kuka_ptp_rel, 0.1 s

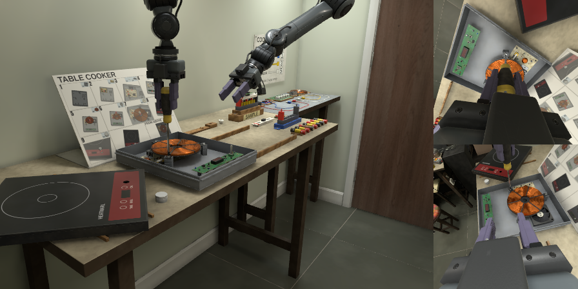R joints 37 20 -85 71 -21 8 30, 397 105 1000, 6 84 -54, 100 -7 0, 46. L joints 73 46 -119 83 -48 -8 -120, 440 343 1002, 0 1 -100, 92 38 0, 30. Torso joints 731. Base. Camera -270 1019 1195, 59 -75 -30, -78 -62 2

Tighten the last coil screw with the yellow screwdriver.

L: GRIP(0.0)
